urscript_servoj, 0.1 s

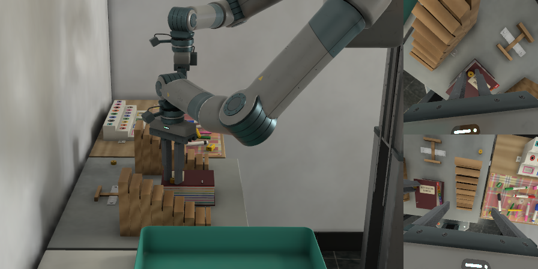R joints 52 43 -69 114 63 -95 65, 516 -216 213, 0 0 -100, -1 -100 0, 128. L joints 42 17 -69 90 45 -92 115, 536 49 80, -1 0 -100, 79 -62 -1, 27. Torso joints 901. Base. Camera 477 1567 760, -1 -94 -34, -100 1 1
servoj([0.9047, 0.7450, -1.1968, 1.9884, 1.0919, -1.6591, 1.1369]) # right
rq_move(0) # right
servoj([0.7306, 0.3029, -1.1984, 1.5665, 0.7791, -1.6067, 2.0013]) # left
rq_move(202) # left
set_torso([0.901])
set_base([0.000, 0.000, 0.0000])

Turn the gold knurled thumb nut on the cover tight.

servoj([0.7165, 0.3008, -1.1807, 1.5733, 0.7588, -1.6159, 2.0813]) # left
set_base([0.000, 0.000, -0.0001])
